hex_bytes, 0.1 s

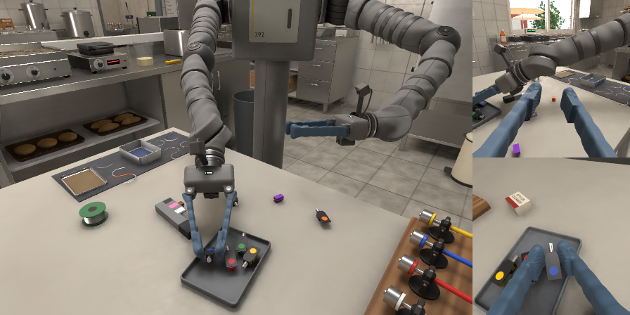R -51 377 363, 4 49 -87, -100 2 -3, 18. L 137 260 627, -99 0 -11, -11 17 98, 28. Camera 415, 0 47 88, 100 1 0

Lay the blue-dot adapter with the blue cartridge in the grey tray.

800801800800800800C55800800800800800800C55
